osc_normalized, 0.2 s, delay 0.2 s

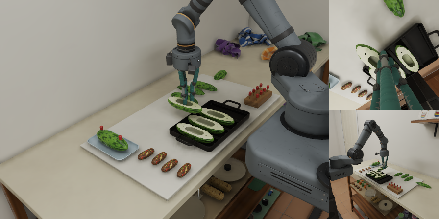R 528 -69 104, 1 -1 -100, 6 -100 1, 18. Base. Camera -132 727 671, 61 -61 -51, -73 -68 -6

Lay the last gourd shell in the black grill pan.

[-0.163, -0.239, -0.008, -0.003, 0.001, -0.012, 0.75, 0.000, 0.000, 0.000]
